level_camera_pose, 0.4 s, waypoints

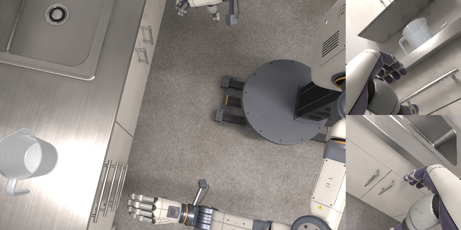R 81 893 474, 0 100 0, -98 0 21, 96, tips 15 -12 123, 21 106 124, 4 106 125, -13 107 122, -28 104 102. L -105 1019 -77, -89 42 19, 41 91 -9, 55, tips 15 -12 125, 21 -82 126, 4 -82 126, -13 -82 121, -27 -84 109. Base. Camera 1849, 0 98 18, 100 0 0
R520723369500600500402500521096t500500500i500500500m500500500r500500500l500500500 L474755231411542519541591491055t500500500i500500500m500500500r500500500l500500500 B500500500

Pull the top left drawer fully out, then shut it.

L479753229411542519541591491055
